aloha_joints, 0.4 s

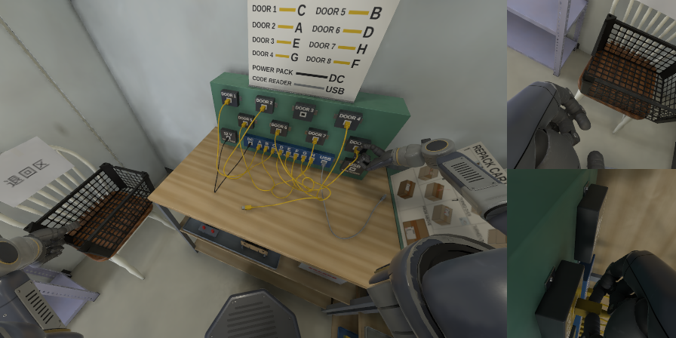R joints 85 81 -94 64 130 -57 113, 547 -499 196, 86 50 -6, -8 1 -100, 2, tips 15 35 106, 18 58 109, 7 45 63, -10 43 56, -22 42 51. L joints 94 24 -51 120 21 -94 89, 390 471 174, 72 -23 -66, 10 -91 41, 14, tips 17 -27 107, 17 -68 108, 7 -43 74, -10 -40 66, -22 -39 59. Torso joints 608. Base. Head -9 48. Camera 107 -12 648, 66 -11 -74, -16 -99 0
[1.643, 0.423, -0.882, 2.098, 0.367, -1.646, 1.557, 0.15, 0.017, -0.027, 0.107, 0.017, -0.068, 0.108, 0.007, -0.043, 0.074, -0.010, -0.040, 0.066, -0.022, -0.039, 0.059, 1.486, 1.406, -1.646, 1.116, 2.265, -0.993, 1.981, 0.02, 0.015, 0.035, 0.106, 0.018, 0.058, 0.109, 0.007, 0.045, 0.063, -0.010, 0.043, 0.056, -0.022, 0.042, 0.051, 0.608, 0.000, 0.000, 0.000, -0.164, 0.834]

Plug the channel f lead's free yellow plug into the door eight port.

[1.641, 0.423, -0.883, 2.097, 0.365, -1.645, 1.558, 0.14, 0.017, -0.026, 0.107, 0.017, -0.068, 0.108, 0.007, -0.043, 0.074, -0.010, -0.040, 0.065, -0.021, -0.039, 0.059, 1.489, 1.405, -1.643, 1.123, 2.260, -0.980, 1.984, 0.00, 0.020, 0.055, 0.093, 0.024, 0.036, 0.092, 0.007, 0.044, 0.063, -0.011, 0.042, 0.056, -0.021, 0.042, 0.051, 0.608, 0.000, 0.000, 0.000, -0.167, 0.834]
